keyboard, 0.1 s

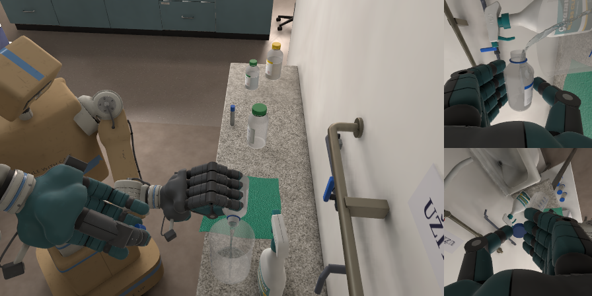R -160 507 310, 71 70 8, -58 51 63, 22, tips 0 -25 178, 43 23 183, 14 23 183, -14 23 183, -43 23 183. L 24 671 507, 100 0 -2, 0 99 12, 54, tips 0 44 180, 43 -36 183, 14 -36 183, -14 -36 183, -43 -36 183. Camera 1735, 0 70 72, 100 0 0

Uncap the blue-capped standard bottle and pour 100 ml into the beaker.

R> x15 L> i1 x15
